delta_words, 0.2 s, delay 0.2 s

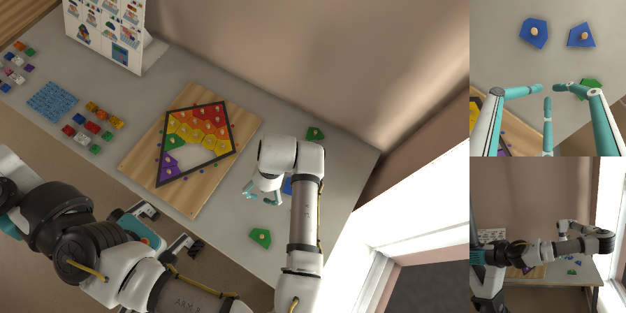R 69 869 251, -4 100 -4, -31 -5 -95, 22, tips 0 -17 199, 15 9 199, -15 8 199. Base. Camera 941, -1 92 40, 100 1 0

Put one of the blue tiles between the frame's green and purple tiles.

R right 107 down 10 near 48 tipaway 2 ccw 7 tipright 2 open 1t500500500i500499500m500499500 B500500500
